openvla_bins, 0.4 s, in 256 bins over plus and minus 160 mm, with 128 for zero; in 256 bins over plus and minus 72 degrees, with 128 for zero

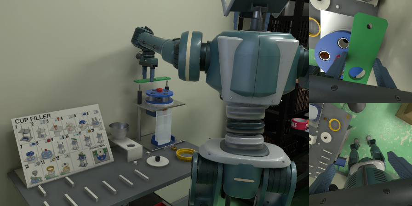R 398 -314 1260, -3 96 27, 98 8 -17, 110. L -35 -134 1691, -3 96 27, -62 -23 75, 55. Base. Camera 705, 3 -96 -27

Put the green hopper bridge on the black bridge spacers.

128 128 128 128 128 128 255 134 129 133 128 126 128 105 128 128 128
